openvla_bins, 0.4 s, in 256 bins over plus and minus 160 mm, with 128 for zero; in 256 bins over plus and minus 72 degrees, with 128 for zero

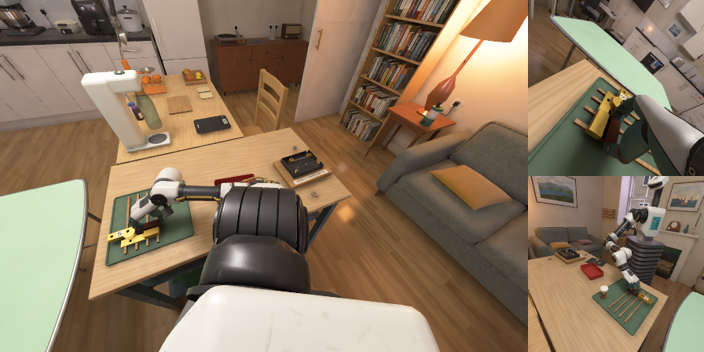R -429 182 667, -15 69 71, -90 20 -39, 44, tips 15 18 124, 23 77 126, 6 77 125, -10 43 56, -22 42 51. Base. Head -85 48. Camera 1430, 5 -67 -75

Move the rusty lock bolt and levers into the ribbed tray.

128 128 129 128 129 127 130 125 96 137 129 147 132 129 147 134 128 128 128 128 128 128 128 128 128 128 128
